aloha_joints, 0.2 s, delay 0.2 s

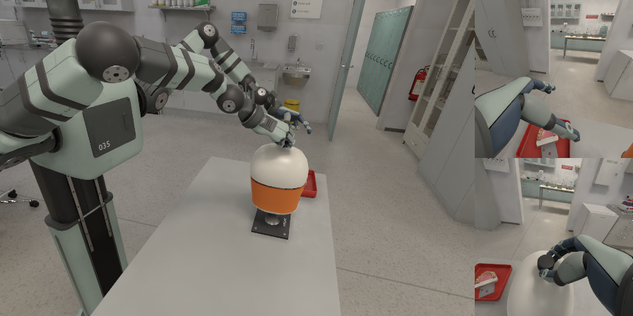R joints 129 -13 65 81 43 8 37, 533 216 1159, 12 63 -76, 98 -19 0, 24, tips 13 21 104, 20 58 106, 5 56 105, -9 37 47. L joints 159 45 -30 105 -23 6 11, 541 451 1102, 54 -54 -64, -72 -70 -1, 81, tips 13 11 103, 20 -86 105, 5 -90 105, -9 -34 55. Torso joints 799. Base. Camera 665 -438 1448, -33 82 -47, 92 40 4
[2.783, 0.791, -0.519, 1.832, -0.406, 0.113, 0.185, 1.00, 0.013, 0.011, 0.103, 0.020, -0.086, 0.105, 0.005, -0.090, 0.105, -0.009, -0.034, 0.055, 2.243, -0.225, 1.136, 1.417, 0.746, 0.134, 0.653, 0.29, 0.013, 0.021, 0.104, 0.020, 0.058, 0.106, 0.005, 0.056, 0.105, -0.009, 0.037, 0.047, 0.799, 0.000, 0.000, 0.000]

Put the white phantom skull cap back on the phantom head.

[2.782, 0.791, -0.519, 1.832, -0.406, 0.113, 0.185, 1.00, 0.013, 0.011, 0.103, 0.020, -0.088, 0.105, 0.005, -0.090, 0.105, -0.009, -0.034, 0.055, 2.232, -0.228, 1.128, 1.425, 0.743, 0.149, 0.658, 0.11, 0.016, 0.042, 0.098, 0.019, 0.046, 0.102, 0.005, 0.048, 0.102, -0.008, 0.036, 0.047, 0.800, 0.000, 0.000, 0.000]
